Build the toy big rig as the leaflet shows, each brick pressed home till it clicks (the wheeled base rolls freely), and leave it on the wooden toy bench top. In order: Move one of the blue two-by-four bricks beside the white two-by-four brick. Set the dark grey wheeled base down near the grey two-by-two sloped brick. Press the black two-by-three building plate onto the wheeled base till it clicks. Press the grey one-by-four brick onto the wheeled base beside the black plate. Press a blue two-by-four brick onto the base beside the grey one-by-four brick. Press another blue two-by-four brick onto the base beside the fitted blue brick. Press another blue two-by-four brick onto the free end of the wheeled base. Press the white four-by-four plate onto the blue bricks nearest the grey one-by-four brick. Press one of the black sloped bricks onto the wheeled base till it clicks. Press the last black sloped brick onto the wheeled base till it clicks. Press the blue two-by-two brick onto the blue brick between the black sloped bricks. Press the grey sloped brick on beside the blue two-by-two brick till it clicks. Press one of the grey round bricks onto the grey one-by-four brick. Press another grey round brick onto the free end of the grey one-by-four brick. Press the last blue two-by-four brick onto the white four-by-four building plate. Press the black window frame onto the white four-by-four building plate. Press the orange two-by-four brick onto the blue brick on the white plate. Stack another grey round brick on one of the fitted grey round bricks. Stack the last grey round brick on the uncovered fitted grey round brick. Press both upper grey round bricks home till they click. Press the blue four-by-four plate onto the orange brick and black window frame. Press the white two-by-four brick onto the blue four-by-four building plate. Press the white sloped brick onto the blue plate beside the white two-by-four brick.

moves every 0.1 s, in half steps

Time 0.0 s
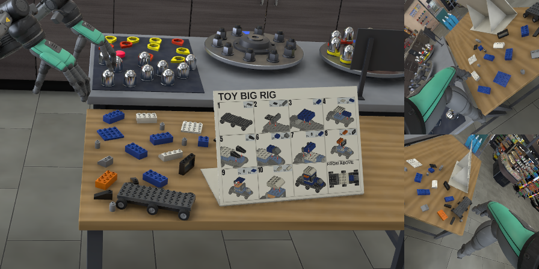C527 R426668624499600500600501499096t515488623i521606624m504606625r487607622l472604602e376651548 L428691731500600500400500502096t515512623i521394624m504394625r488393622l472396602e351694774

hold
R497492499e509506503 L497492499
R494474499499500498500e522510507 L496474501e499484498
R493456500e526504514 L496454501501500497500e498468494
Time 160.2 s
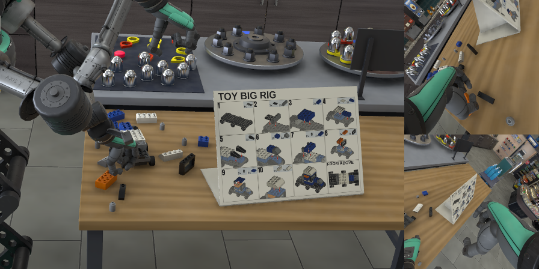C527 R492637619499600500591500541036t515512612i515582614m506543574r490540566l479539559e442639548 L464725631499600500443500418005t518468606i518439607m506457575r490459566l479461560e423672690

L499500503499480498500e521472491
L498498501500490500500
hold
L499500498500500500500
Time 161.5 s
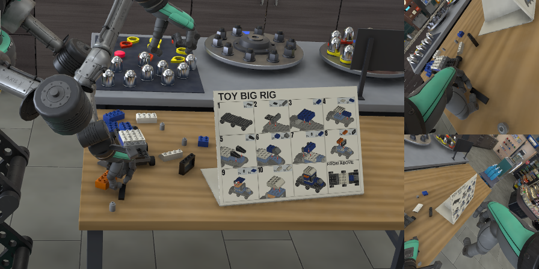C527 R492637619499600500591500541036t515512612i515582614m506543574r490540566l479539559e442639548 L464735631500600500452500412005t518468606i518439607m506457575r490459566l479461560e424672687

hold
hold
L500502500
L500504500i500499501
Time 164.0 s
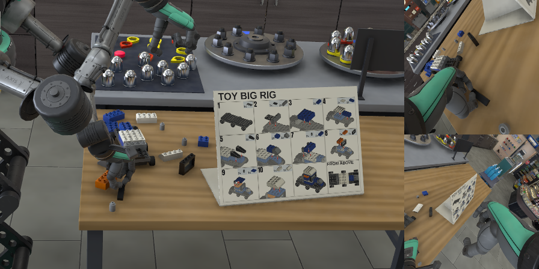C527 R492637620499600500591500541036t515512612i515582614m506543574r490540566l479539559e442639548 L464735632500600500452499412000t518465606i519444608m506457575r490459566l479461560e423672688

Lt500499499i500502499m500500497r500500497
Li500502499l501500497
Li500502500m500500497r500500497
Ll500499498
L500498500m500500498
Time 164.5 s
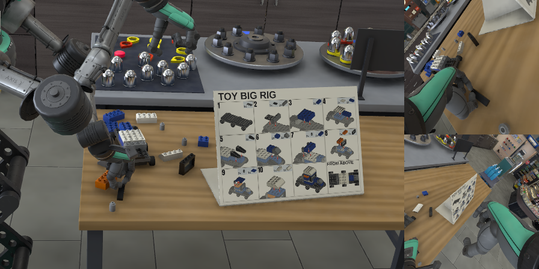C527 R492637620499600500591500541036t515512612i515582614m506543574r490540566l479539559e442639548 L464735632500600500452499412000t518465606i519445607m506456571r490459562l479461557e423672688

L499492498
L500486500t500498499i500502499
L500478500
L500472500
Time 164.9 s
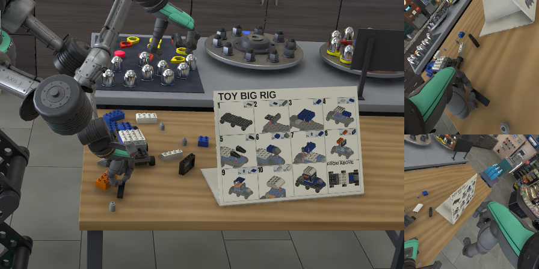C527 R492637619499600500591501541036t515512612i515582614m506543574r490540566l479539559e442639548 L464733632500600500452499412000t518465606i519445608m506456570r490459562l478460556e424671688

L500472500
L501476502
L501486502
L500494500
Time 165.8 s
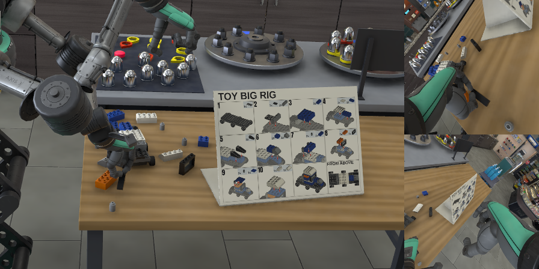C527 R492637619499600500591501541036t515512612i515582614m506543574r490540566l479539559e442639548 L464727632500600500448499414000t518465606i519445608m506456570r490459562l478460556e425670691

L497478514498530501500e512480543
L498474518498536501500
L497474521498538501500
L497478524498538501500
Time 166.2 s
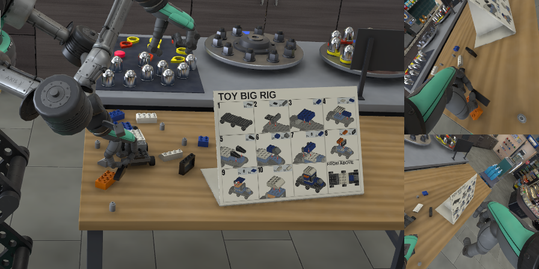C527 R492637619499600500591500541036t515512612i515582614m506543574r490540566l479539559e442639548 L463722636499600499429499430000t518465606i519445608m506456570r490459562l478460556e427665701

L496480527498538501500
L496480527498536501500
L496482527498536501500e497470560
L496484529498538501500
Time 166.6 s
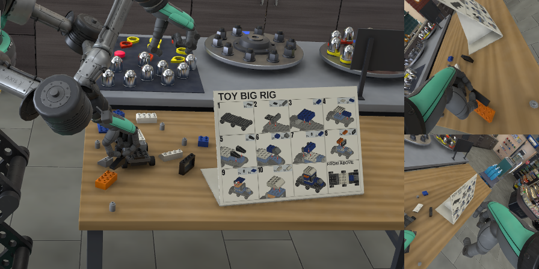C527 R492637620499600500591501541036t515512612i515582614m506543574r490540566l479539559e442639548 L462718641498600498413498451000t518465606i519445608m506456570r490459562l478460556e427661714

L497486531498538501500
L495488532498538501500
L497488531498538501500
L495488532498538501500
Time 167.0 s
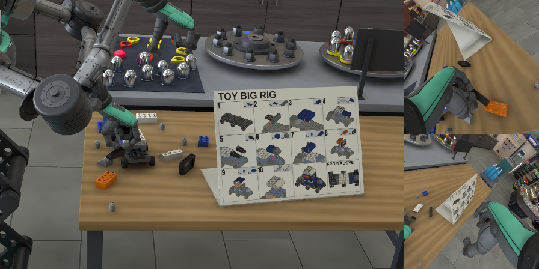C527 R492637620499600500591501541036t515512612i515582614m506543574r490540566l479539559e442639548 L462715648497600498403497478000t518465606i519445608m506456570r490459562l478460556e423655727

L495490532497536499500
L495492532497536499500e470470559
L495492532497538499500
L497492531497538502500
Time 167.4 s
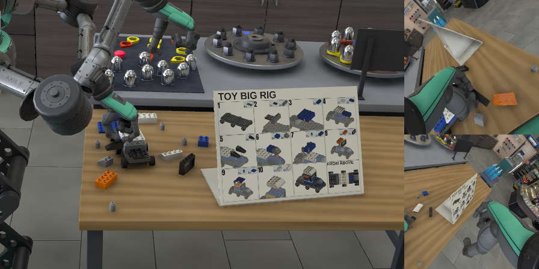C527 R492637619499600500591501541036t515512612i515582614m506543574r490540566l479539559e442639548 L461713654497600497400497505000t518465606i519445608m506456570r490459562l478460556e416649739

L495494532497538502500
L495496532497538499500
L496496534497538499500
L496496534497538499500
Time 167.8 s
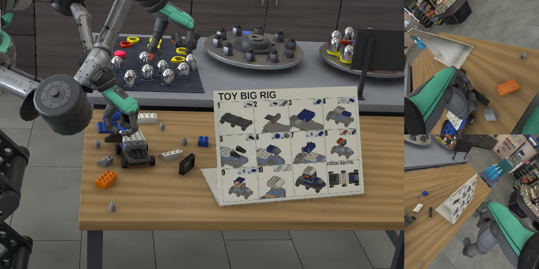C527 R492637620499600500591500541036t515512612i515582614m506543574r490540566l479539559e442639548 L460712661496600496405498532000t518465606i519445608m506456570r490459562l478460556e407644749

L496496534497536499500
L495498532497536499500e466472528
L495498532496538501500e471470522
L495498535496538501500
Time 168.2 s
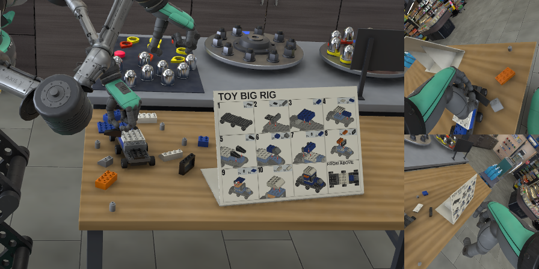C527 R492637620499600500591500541036t515512612i515582614m506543574r490540566l479539559e442639548 L459712668496600495417499556000t518465606i519445608m506456570r490459562l478460556e400639755

L495500535497538499500
L496502534497538499500
L496502534497538499500
L496502534497538499500
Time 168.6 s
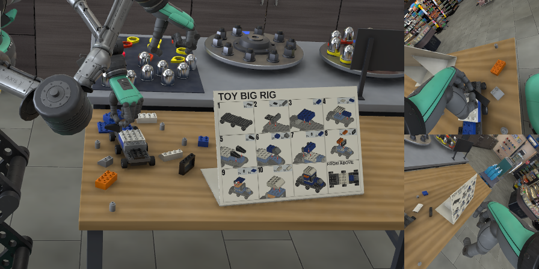C527 R492637620499600500591501541036t515512612i515582614m506543574r490540566l479539559e442639548 L458712675495600494435501576000t518465606i519445608m506456570r490459562l478460556e395635758

L496502534497538499500
L495502532497540499500
L495504532497540499500
L495506532496538498500
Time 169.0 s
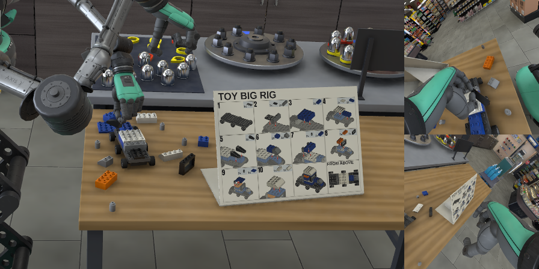C527 R492637620499600500591500541036t515512612i515582614m506543574r490540566l479539559e442639548 L457712682494600494459503591000t518465606i519445608m506456570r490459562l478460556e393636759

L495506532496538498500
L495506532497540499500
L497508531497540499500e513504494
L496510529496538498500
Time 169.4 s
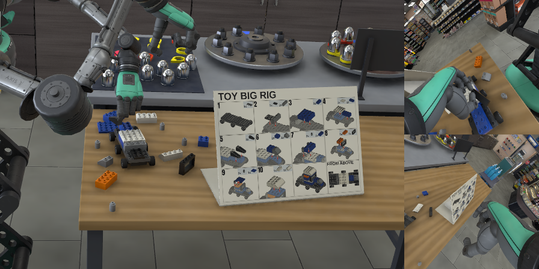C527 R492637620499600500591500541036t515512612i515582614m506543574r490540566l479539559e442639548 L456714689493600493485506599000t518465606i519445608m506456570r490459562l478460556e393638758

L497512528496538498500
L497514528496536498500
L498514526497534499500
L496512519497526499500
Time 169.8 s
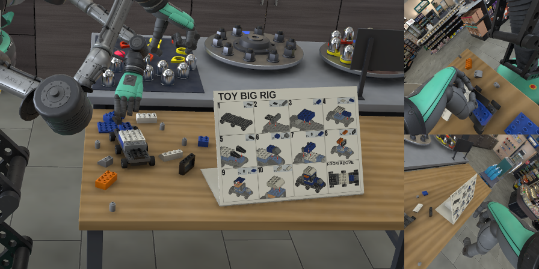C527 R492637620499600500591500541036t515512612i515582614m506543574r490540566l479539559e442639548 L455717695493599492511509599000t518465606i519445608m506456570r490459562l478460556e396640756

L498510511497518499500
L499506506500510500500
L499502503
hold
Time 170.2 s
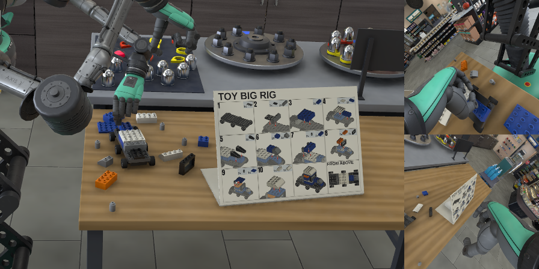C527 R492637620499600500591501541036t515512612i515582614m506543574r490540566l479539559e442639548 L455718696493599492520510597000t518465606i519445608m506456570r490459562l478460556e398641755

hold
L502508499
L502516499499500498500
L502524499
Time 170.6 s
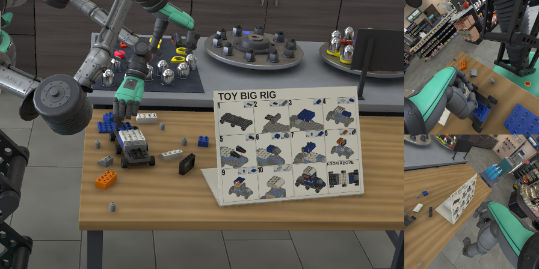C527 R492637620499600500591501541036t515512612i515582614m506543574r490540566l479539559e442639548 L455720696493599491520510597000t518465606i519445608m506456570r490459562l478460556e398642755

L500526500
L499522498
L499516498
L502508499e508494497
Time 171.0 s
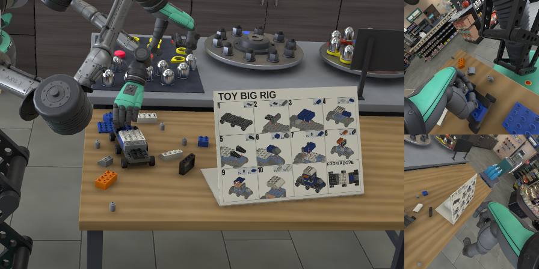C527 R492637620499600500591501541036t515512612i515582614m506543574r490540566l479539559e442639548 L455725696493599491520510597000t518465606i519445608m506456570r490459562l478460556e399644754

L503504501e508494497
Le502498499
L501500502
L501500502
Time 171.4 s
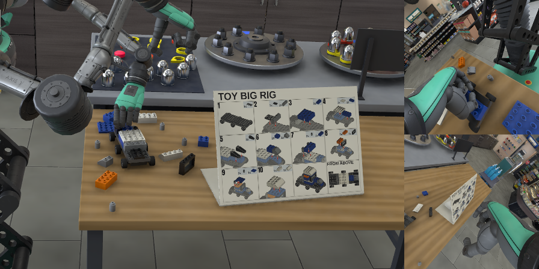C527 R492637620499600500591501541036t515512612i515582614m506543574r490540566l479539559e442639548 L456725696493599491520510597000t518465606i519445608m506456570r490459562l478460556e400643754

hold
hold
L501500497
L501502497
